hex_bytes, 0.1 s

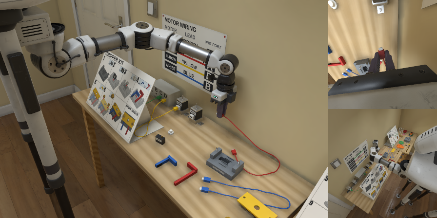R 238 638 925, 1 100 1, 72 -1 70, 15. Base. Camera 766, 0 55 83, 100 0 0

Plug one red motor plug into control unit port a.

9218237D18047FE7C5FFF800800800
